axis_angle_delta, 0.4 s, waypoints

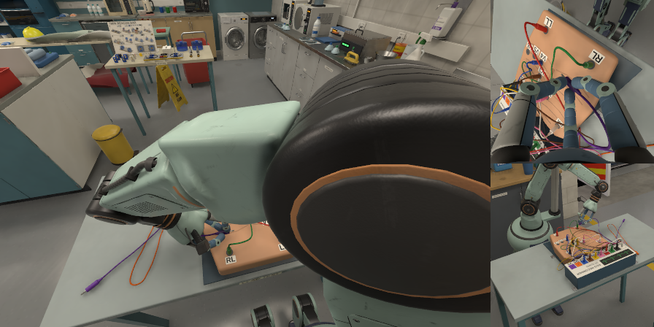R 270 210 122, 0 -58 -82, 0 82 -58, 10, tips 0 -18 146, 11 1 145, -10 1 145. Base. Head -13 46. Camera 56 192 587, 68 -16 -72, -22 -97 0

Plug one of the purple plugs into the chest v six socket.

position: 1.4 -7.2 3.4; rotation: 0.98 -0.01 -0.20 28.7; gripper: 0.0; thumb: 0.0 0.0 0.0; index: -1.5 -0.2 -0.7; middle: 1.6 -0.1 -0.8
head: 0.1 0.0
